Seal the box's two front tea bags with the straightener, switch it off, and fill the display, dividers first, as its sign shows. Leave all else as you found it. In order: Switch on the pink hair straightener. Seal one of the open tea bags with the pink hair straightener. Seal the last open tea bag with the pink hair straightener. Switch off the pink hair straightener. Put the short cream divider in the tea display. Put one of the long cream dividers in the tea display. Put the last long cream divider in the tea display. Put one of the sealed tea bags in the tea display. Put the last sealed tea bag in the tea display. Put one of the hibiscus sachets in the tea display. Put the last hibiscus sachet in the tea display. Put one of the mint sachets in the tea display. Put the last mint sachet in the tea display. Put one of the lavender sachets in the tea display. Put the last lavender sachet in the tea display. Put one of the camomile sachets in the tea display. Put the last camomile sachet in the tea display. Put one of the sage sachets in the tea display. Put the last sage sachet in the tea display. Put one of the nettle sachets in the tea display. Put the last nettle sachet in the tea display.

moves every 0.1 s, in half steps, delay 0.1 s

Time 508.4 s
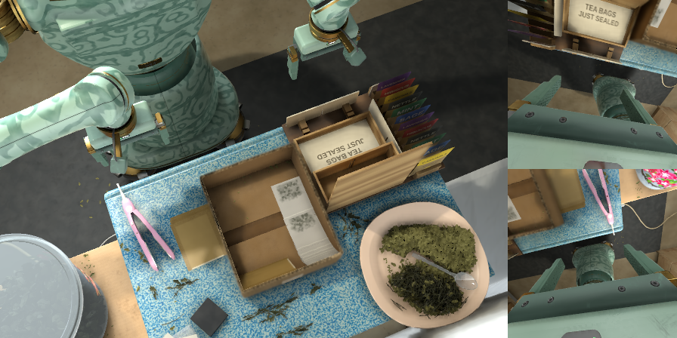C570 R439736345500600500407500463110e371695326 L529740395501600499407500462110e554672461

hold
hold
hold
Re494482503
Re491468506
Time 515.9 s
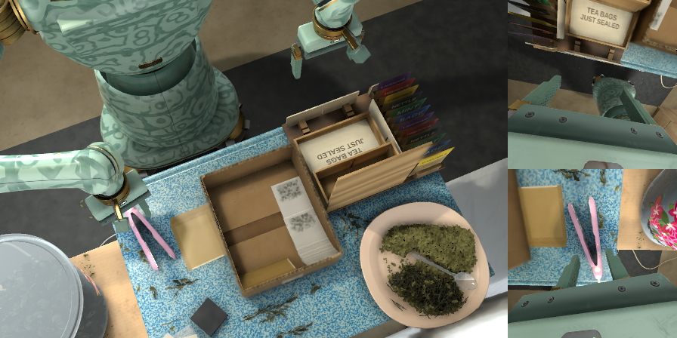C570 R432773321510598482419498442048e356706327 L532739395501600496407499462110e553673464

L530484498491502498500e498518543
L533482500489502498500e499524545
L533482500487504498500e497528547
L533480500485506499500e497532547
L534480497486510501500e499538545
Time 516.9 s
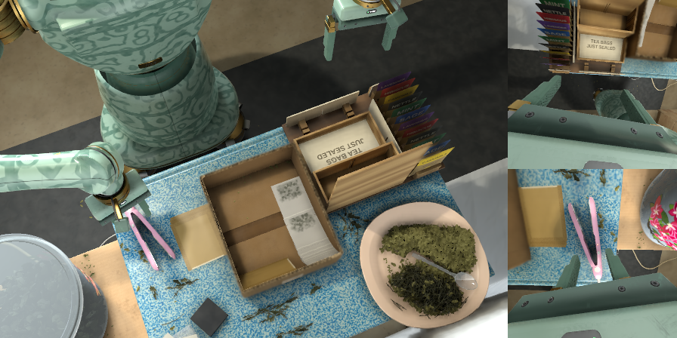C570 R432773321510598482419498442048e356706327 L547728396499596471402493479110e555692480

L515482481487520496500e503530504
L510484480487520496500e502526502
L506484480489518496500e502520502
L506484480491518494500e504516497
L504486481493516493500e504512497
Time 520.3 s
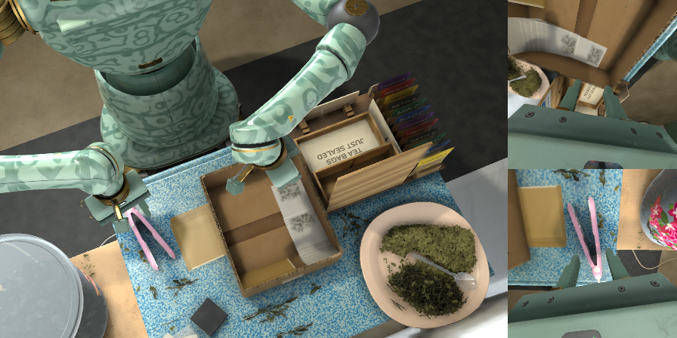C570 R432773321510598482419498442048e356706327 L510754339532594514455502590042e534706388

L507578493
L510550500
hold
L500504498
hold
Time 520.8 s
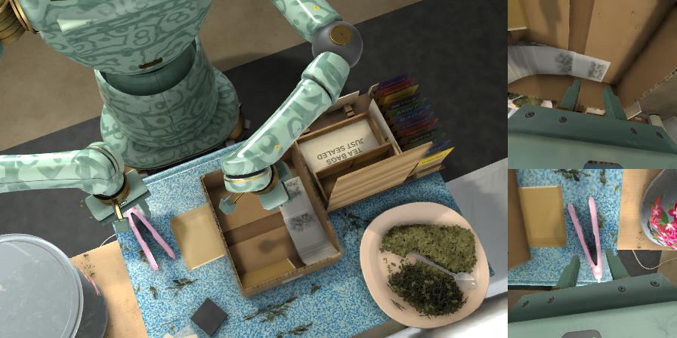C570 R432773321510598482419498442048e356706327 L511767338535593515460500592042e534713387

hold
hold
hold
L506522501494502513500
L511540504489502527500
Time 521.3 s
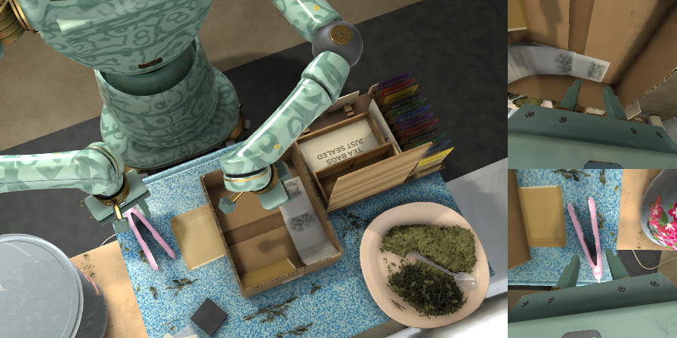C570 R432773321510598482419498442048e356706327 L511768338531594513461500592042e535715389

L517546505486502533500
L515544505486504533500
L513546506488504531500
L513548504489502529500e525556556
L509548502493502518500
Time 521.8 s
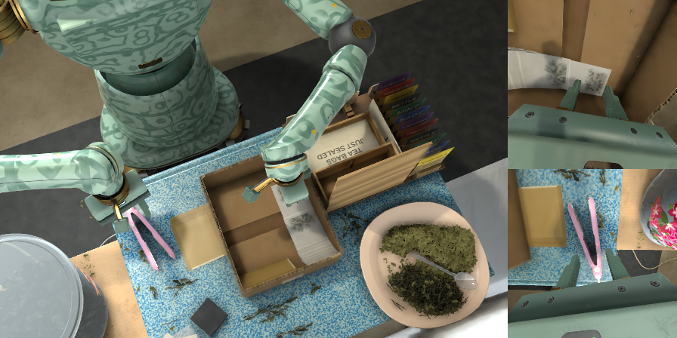C570 R432773321510598482419498442048e356706327 L514778340506600503463500593042e543728400

L506544499495500507500
L502528498
L502512498500500500500
L500512500502500500490
L500512500502500500490
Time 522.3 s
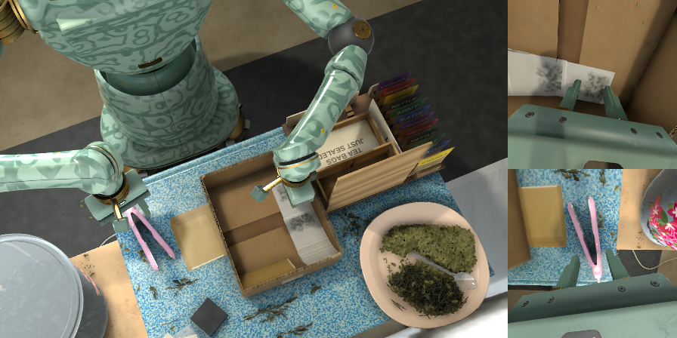C570 R432773321510598482419498442048e356706327 L515784340500600500463500593032e544735405

L502512500500500500490
L502512500500500500490
L502512500502500500490
L502512498502500500490
L500512498502500500493
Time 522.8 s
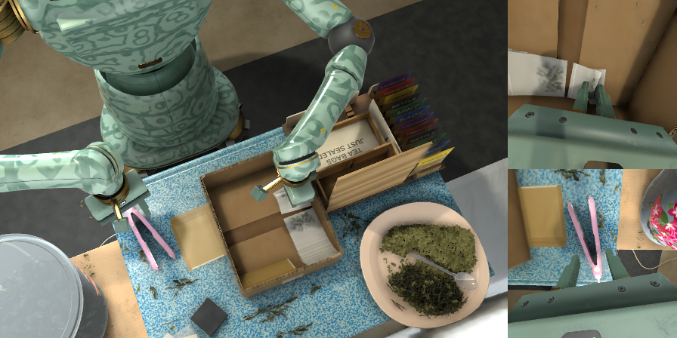C570 R432773321510598482419498442048e356706327 L515784340500600499464501593014e544735405

L500512500502500500493
L500512500502500500495
hold
hold
hold
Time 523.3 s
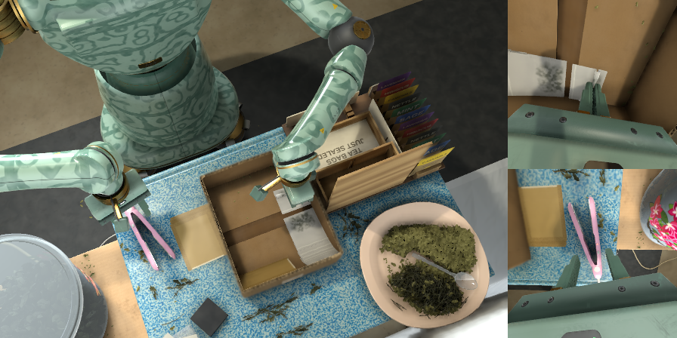C570 R432773321510598482419498442048e356706327 L515784340500600500464500593003e544735405

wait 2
L502466498
L502420498
L502392498
L498392498500502502500
L492396491493510505500
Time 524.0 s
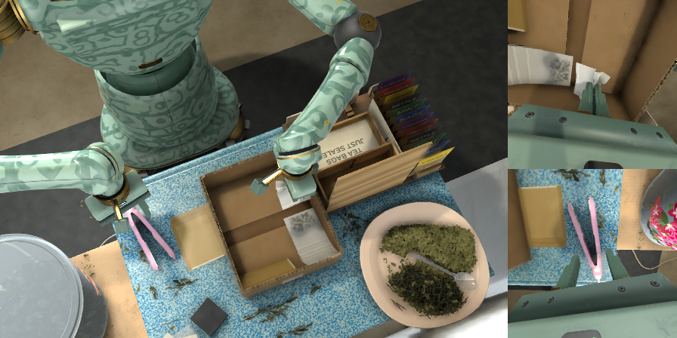C570 R432773321510598482419498442048e356706327 L515770340501600500464501593002e546726404

L482402483485522509500
L471420477476536515500
L464442472471544520500
L462460471468548523500e500536508
L461466469465548521500e495546505
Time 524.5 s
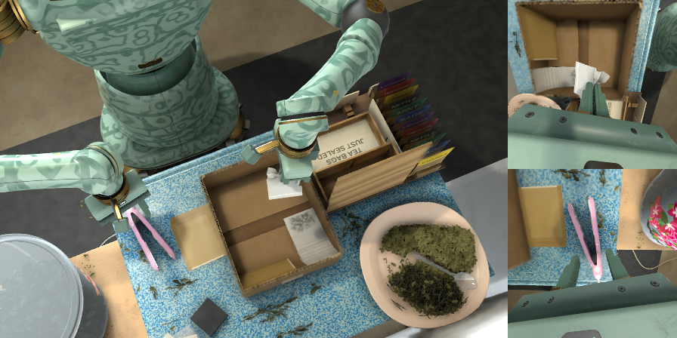C570 R432773321510598482419498442048e356706327 L509746336488598485486513598002e548718403

L460472471465548521500
L460474471467548521500
L460474473467548521500
L458472473465550521500
L461472475465548521500
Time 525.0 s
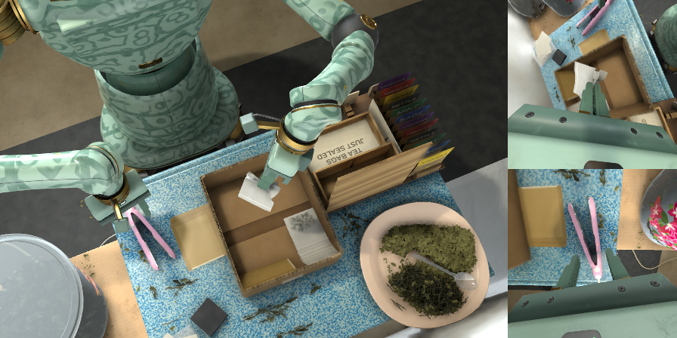C570 R432773321510598482419498442048e356706327 L497736328456584467526547585002e543731401

L461472477465548521500
L461472477465548521500
L461472477467548521500
L461472479467548521500
L462470481465548521500
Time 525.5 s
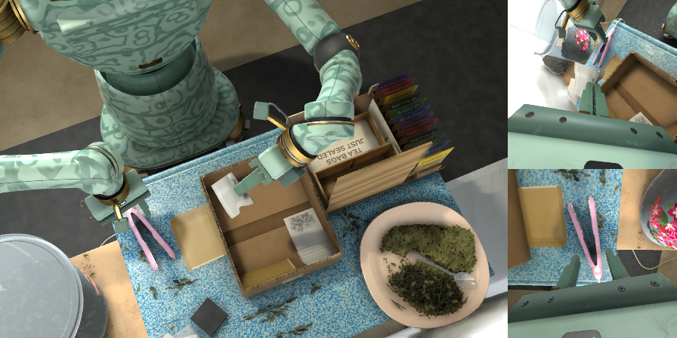C570 R432773321510598482419498442048e356706327 L487728323428563471545575549002e533737395

L464470481465548521500e452502462
L466472482467546521500
L471480485475538517500
L482486489482526512500
L493494493491514506500
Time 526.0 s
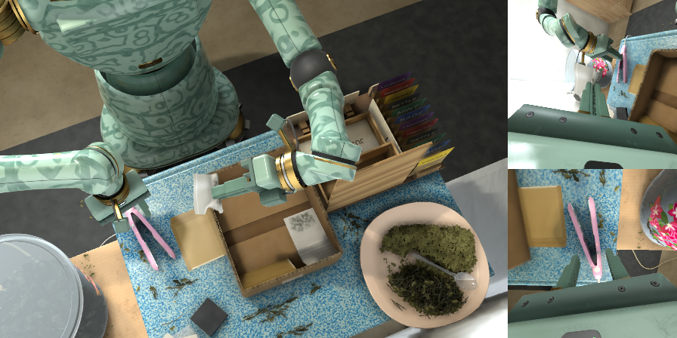C570 R432773321510598482419498442048e356706327 L478721319411544488543590510002e524735386

hold
hold
L502504498500498500500
hold
hold
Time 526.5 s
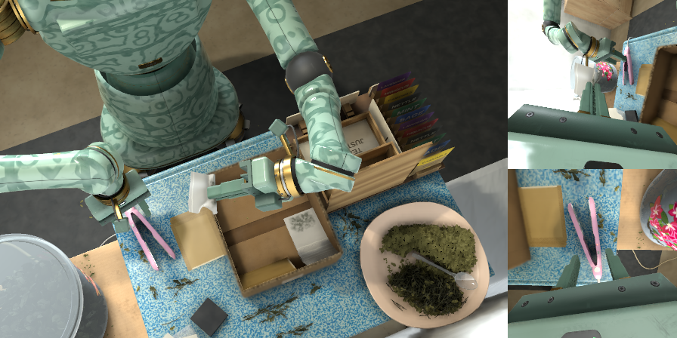C570 R432773321510598482419498442048e356706327 L477720319409541492541591504002e522734385

hold
hold
hold
L501504496
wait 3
R502538498
R504568497500498500500
R504568499
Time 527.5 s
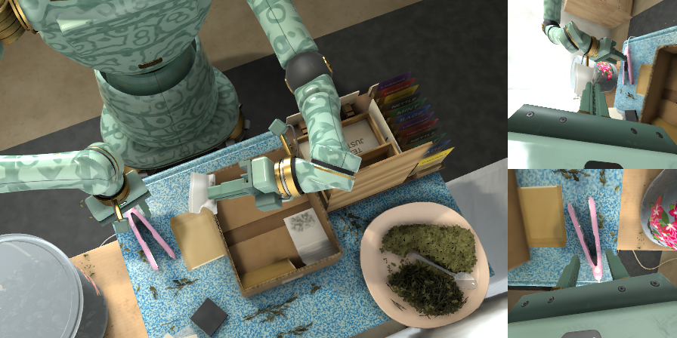C570 R432778321510598482419497442048e357710326 L477720319409541491541591504002e522734385

R502544498500498500486
R500522498
hold
hold
hold
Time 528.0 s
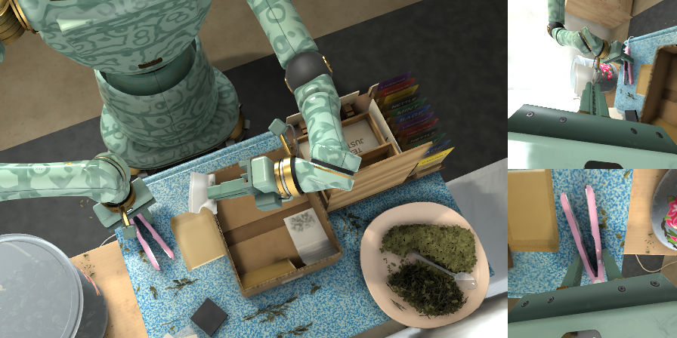C570 R432785321511598482420497440035e357712326 L477720319409541491541591504002e522734385

hold
R500500500
R500462500
R502420498502502498500
R502396502502504491500
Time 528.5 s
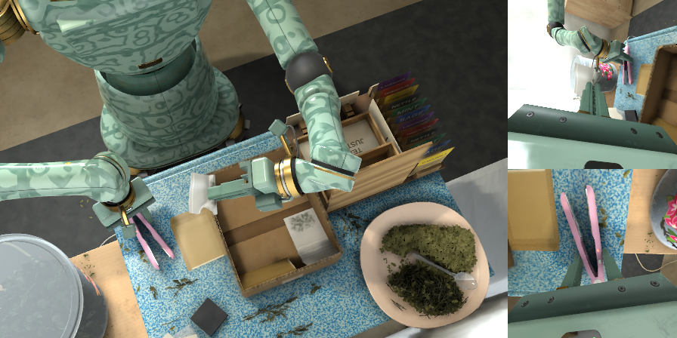C570 R432780321511598482420498441036e356708327 L477720319409541491541591504002e522734385

R501396506507506484500
R504402509513514471500
R507408513516520458500
R505416515519522451500
R505424515521522449500
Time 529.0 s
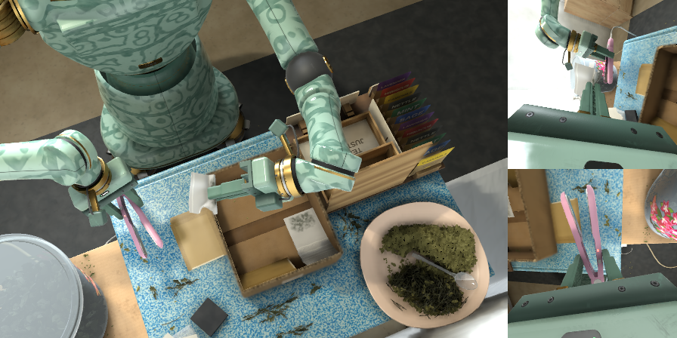C570 R433753323533594488416524452035e341703332 L477720319409541491540591504002e522734385

R507428515521524449500
R507426513521524449500
R505426513520524447500
R504426511520524447500
R502424512521522449500
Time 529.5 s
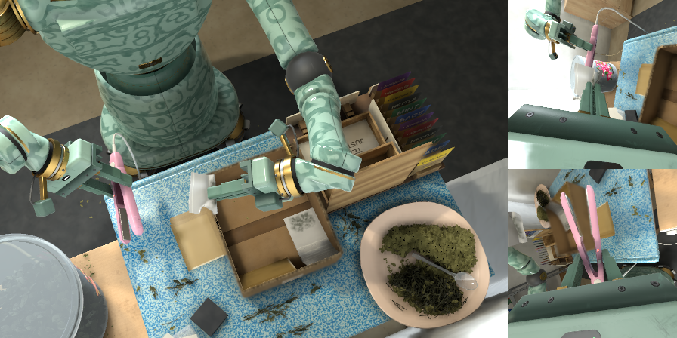C570 R434732327571570492430568478035e324709342 L477720319409541491541591504002e522734385

R502428510519522451500
R502446508515516462500
R503468504510510476500
R502486500
hold
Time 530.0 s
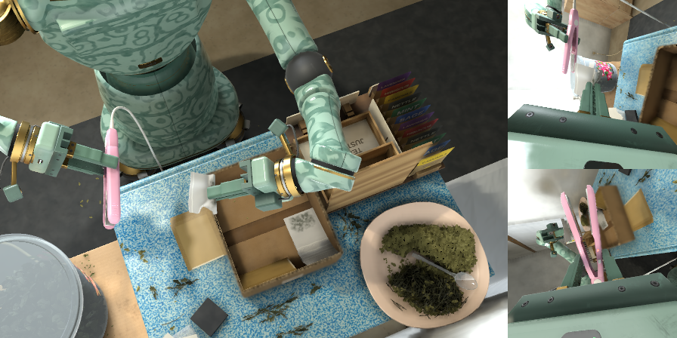C570 R434717330588545487455589497035e317710348 L477720319409541491541591504002e522734385

hold
R502504498500500498500
hold
hold
hold
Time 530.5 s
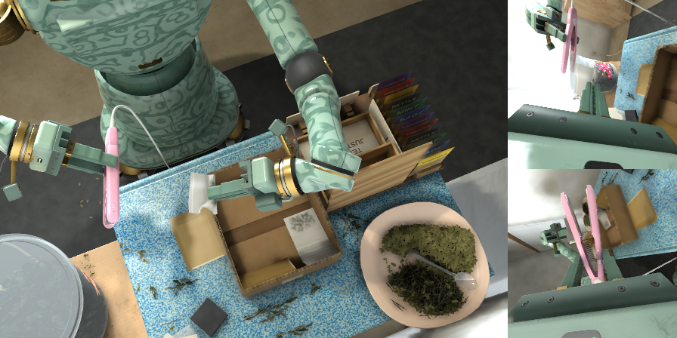C570 R435717330589544487455589497035e317710348 L477720319409541491541591504002e522734385

hold
hold
hold
hold
hold
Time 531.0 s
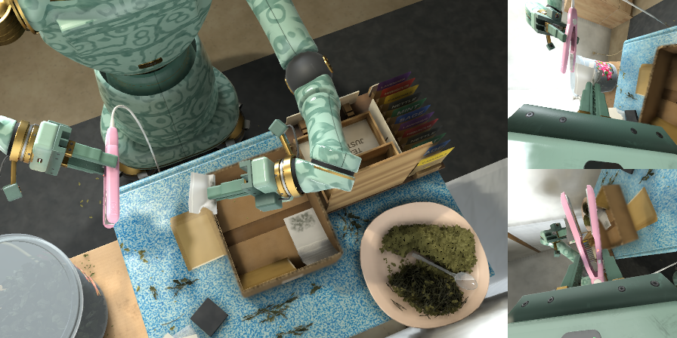C570 R435717330589544487455589497035e317710348 L477720319409541491541591504002e522734385

hold
hold
hold
hold
hold
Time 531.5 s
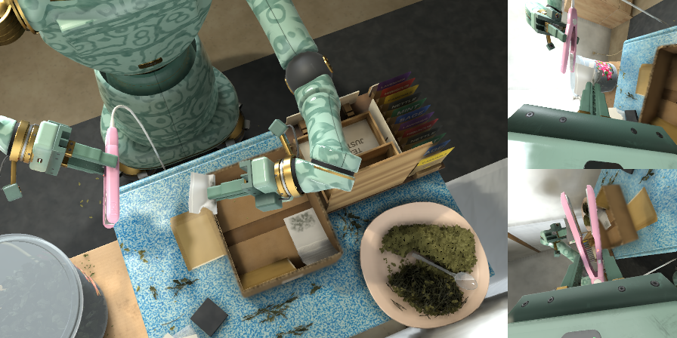C570 R435717330589544487455589497035e317710348 L477720319409541491541591504002e522734385

hold
hold
hold
hold
hold
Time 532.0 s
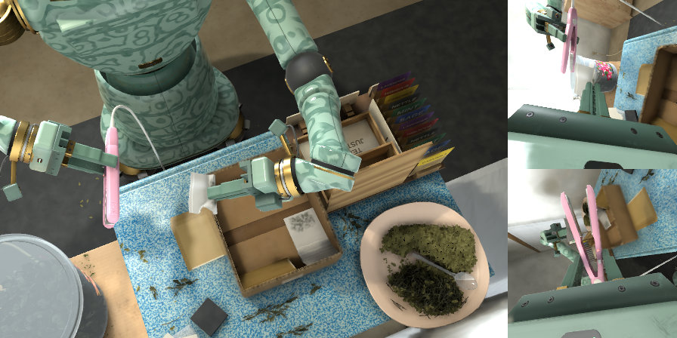C570 R435717330589544487455589497035e317710348 L477720319409541491541591504002e522734385

hold
hold
hold
hold
hold
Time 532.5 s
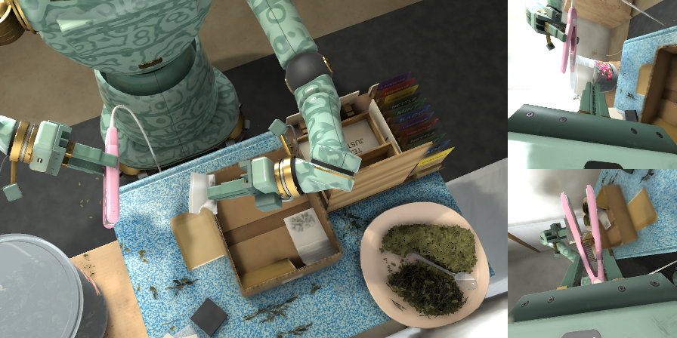C570 R435717330589544487455589497035e317710348 L477720319409541491541591504002e522734385

hold
hold
hold
hold
hold
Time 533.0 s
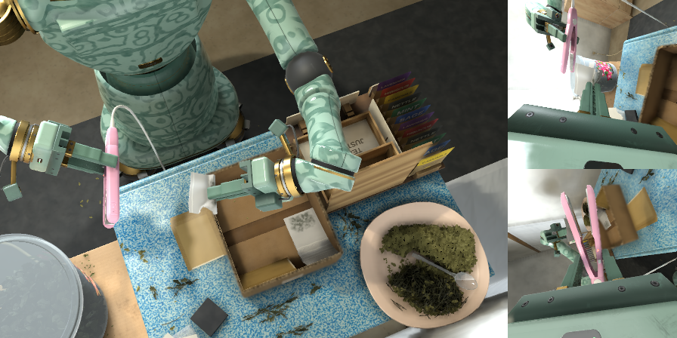C570 R435717330589544487455589497035e317710348 L477720319409541491541591504002e522734385

hold
hold
hold
hold
hold
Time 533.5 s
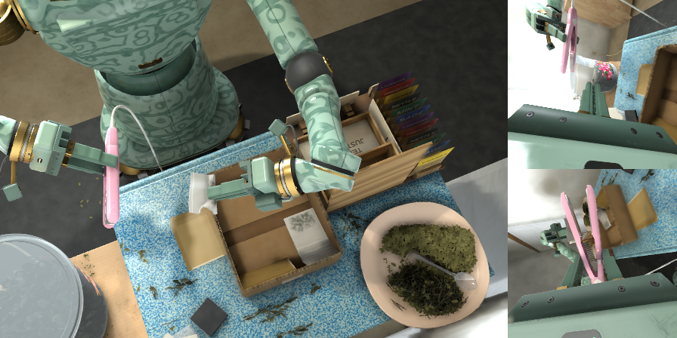C570 R435717330589544487455589497035e317710348 L477720319409541491541591504002e522734385

hold
hold
hold
hold
hold
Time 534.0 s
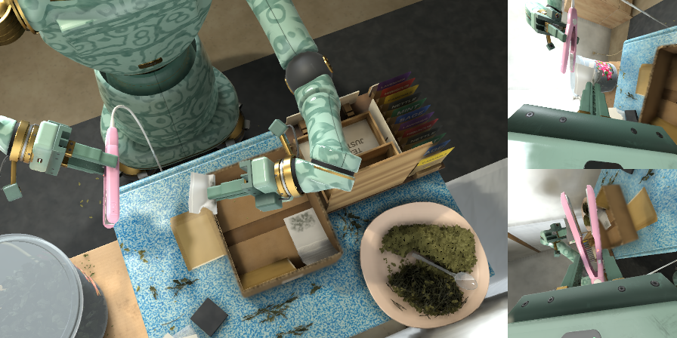C570 R435717330589544487455589497035e317710348 L477720319409541491541591504002e522734385

hold
hold
hold
hold
hold
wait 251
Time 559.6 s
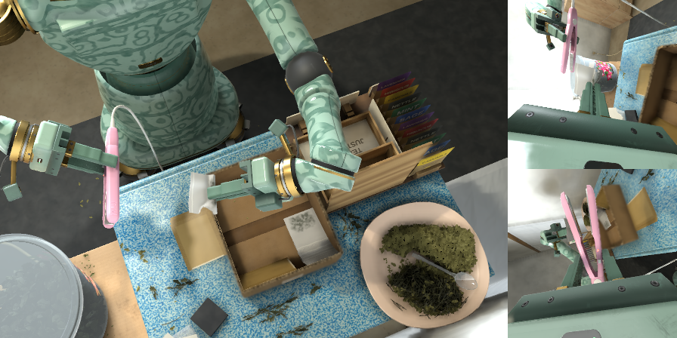C570 R435717330589544487455589497035e317710348 L477720319409541491541591504002e522734385

hold
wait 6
R537488503505500503500
R573476510507500507500
R592472513508502509500
R590472511506502509500
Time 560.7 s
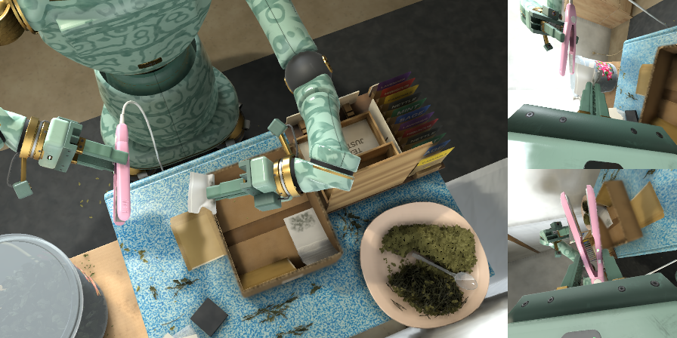C570 R442714331588546489453588499035e325710341 L477720319409541491541591504002e522734385

R582478513505500507500
R576488512505500505500
R563504508
R552518504
R539522503
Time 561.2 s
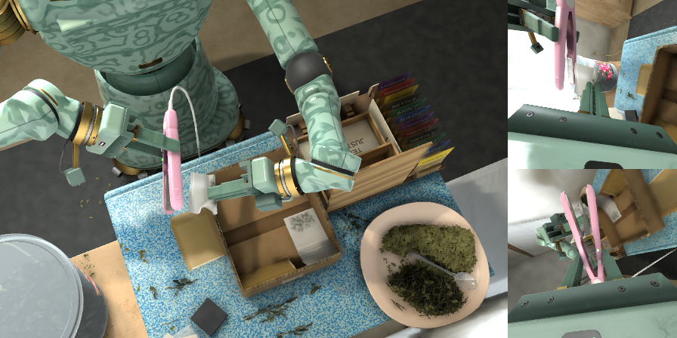C570 R464710335585552490448585503035e351705328 L477720319409541491541591504002e522734385

R531520502
R516512501
R506506499
hold
R500502498500500500490
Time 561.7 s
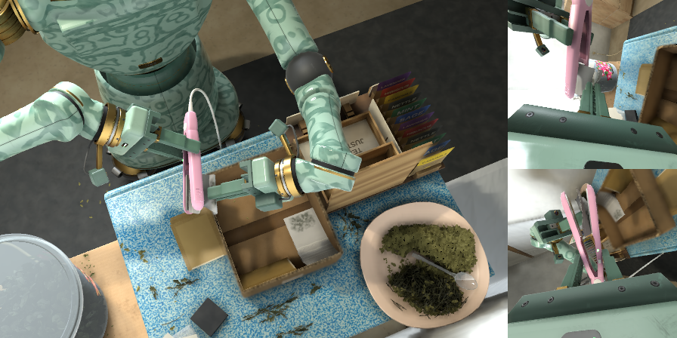C570 R470714336585552490448586503035e355706327 L477720319409541491541591504002e522734385

R500502498500500500490
R502502498500500500490
R502502498500500500490
R502504498500500500490
hold
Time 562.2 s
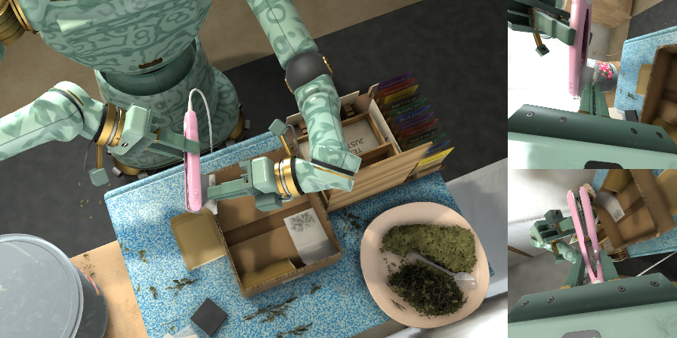C570 R470714336585552490448585503028e355706327 L477720319409541491541591504002e522734385

R500502498502500500490
R500502498502500500490
R501502496500500500490
hold
hold
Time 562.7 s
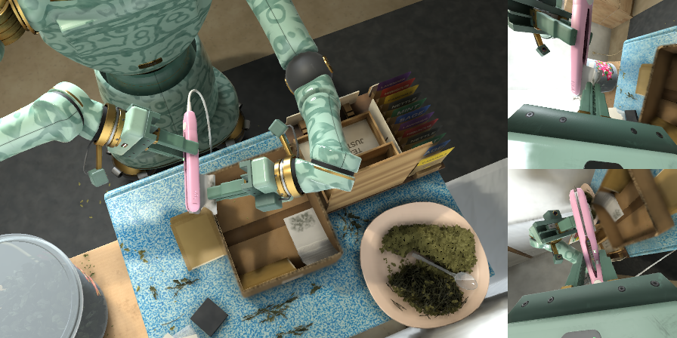C570 R470714335585552490448585504026e355706327 L477720319409541491541591504002e522734385

hold
hold
hold
hold
hold
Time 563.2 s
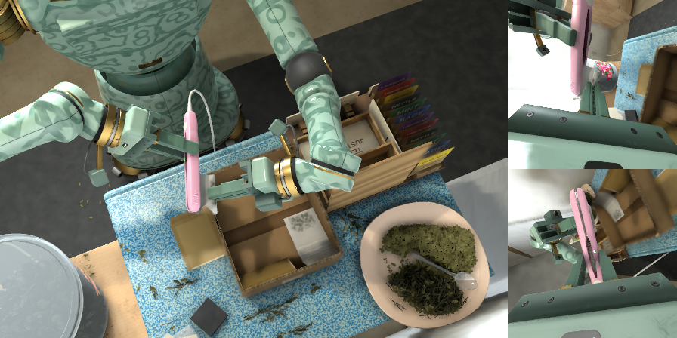C570 R470714335585552490448585504026e355706327 L477720319409541491541591504002e522734385

hold
R500502498500500500500
R500502500
hold
hold
